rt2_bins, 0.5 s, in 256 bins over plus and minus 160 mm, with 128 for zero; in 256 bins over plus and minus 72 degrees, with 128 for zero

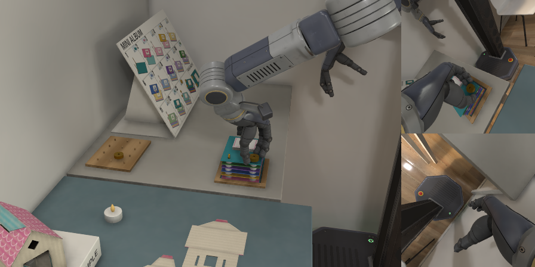R 103 -168 878, -65 4 -76, 76 7 -64, 96, tips 15 -12 123, 21 106 124, 4 106 125, -13 107 122, -28 104 102. L 343 338 873, -1 -2 -100, 52 86 -2, 31, tips 15 -24 125, 24 -70 126, 6 -70 125, -10 -40 66, -22 -40 59. Base. Camera 273 1249 1401, 19 -87 -46, -98 -21 0

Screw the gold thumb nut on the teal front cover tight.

0 128 128 128 128 128 128 0 128 128 128 128 128 128 128 128 128 128 128 128 128 128 128 127 128 128 128 128 229 175 128 128 128 128 128 128 128 128 128 128 128 128 128 128 128 128 128 128
